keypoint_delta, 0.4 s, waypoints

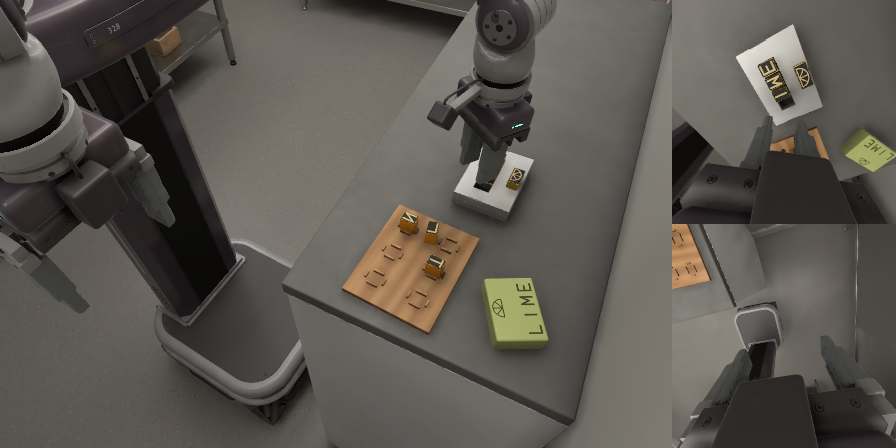R -213 341 238, 0 100 0, -53 0 -85, 94. L 177 496 479, 1 100 -1, 39 -1 -92, 31. Camera 577, -4 79 61, 100 5 0

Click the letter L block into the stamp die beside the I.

R501500501500500500500500500 L449507436467500496532500501
